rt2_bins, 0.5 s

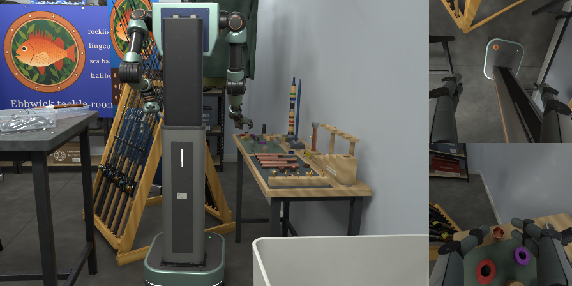R 583 -324 54, 80 -31 -52, -19 -94 29, 36, tips 0 -27 146, 12 26 146, -12 26 146. L 146 192 114, -10 -20 -97, 15 -97 19, 126, tips 0 75 145, 12 -74 147, -12 -74 147. Base. Camera -1852 -230 496, 97 4 -22, 5 -100 1

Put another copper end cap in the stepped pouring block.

0 134 123 105 128 128 133 182 128 128 128 128 128 128 128 128 128 128 128 128 128 128 128 0 128 128 128 128 128 128 128 128 128 128 128 128
